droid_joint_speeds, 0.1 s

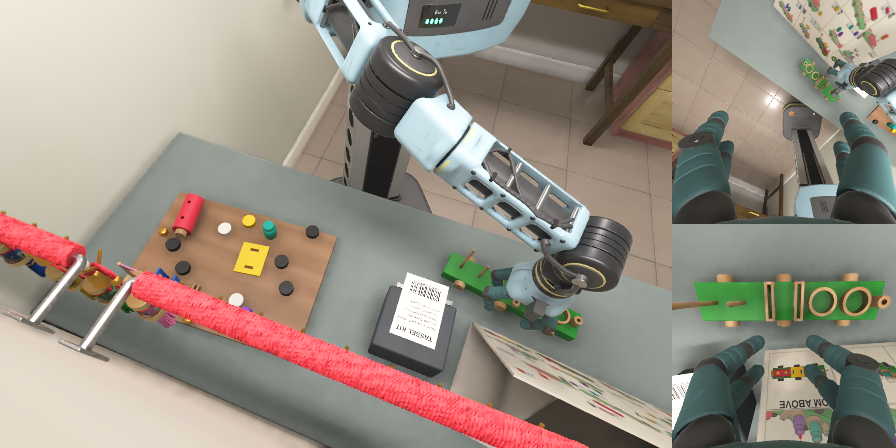R joints 89 -1 -112 43 109 -74 -5, 576 -15 863, -4 4 -100, 69 72 0, 42, tips 19 -28 132, 19 31 132, -19 31 132, -19 -31 132. L joints 140 12 -138 42 -36 108 -73, 540 208 1261, 0 0 -100, 0 -100 0, 112, tips 19 66 131, 19 -66 131, -19 -66 131, -19 66 131. Torso joints 685. Base. Camera 694 -369 1463, -49 14 -86, 23 97 3

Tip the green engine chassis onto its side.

[-0.24, -0.25, 0.04, -0.52, -0.07, -0.02, -0.22, 0.70, 0.000, 0.029, 0.001, 0.000, 0.000, 0.000, 0.000, 0.000, 0.000, 0.000, 0.000, 0.000, -0.01, 0.00, 0.00, -0.01, 0.00, 0.00, -0.01, 0.00, 0.000, 0.000, 0.000, 0.000, 0.000, 0.000, 0.000, 0.000, 0.000, 0.000, 0.000, 0.000, 0.000, 0.000, 0.000, 0.00]
